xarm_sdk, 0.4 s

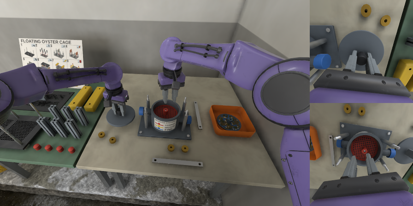R 589 -56 164, 0 0 -100, -25 97 0, 29. L 594 175 75, 0 0 -100, 25 97 0, 29. Base. Camera 133 2 556, 74 1 -68, 1 -100 0
right.set_servo_cartesian([588.8, -56.3, 164.3, -179.9, 0.1, -165.5])
right.set_gripper_position(267)
left.set_servo_cartesian([594.2, 174.6, 75.3, -179.9, 0.1, 165.4])
left.set_gripper_position(262)
base.move(0.0, 0.0, 0.0)

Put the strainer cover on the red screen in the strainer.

right.set_servo_cartesian([609.4, -162.6, 185.0, -180.0, -0.3, -175.4])
left.set_servo_cartesian([594.5, 170.0, 160.0, -179.9, 0.1, 165.4])
left.set_gripper_position(0)
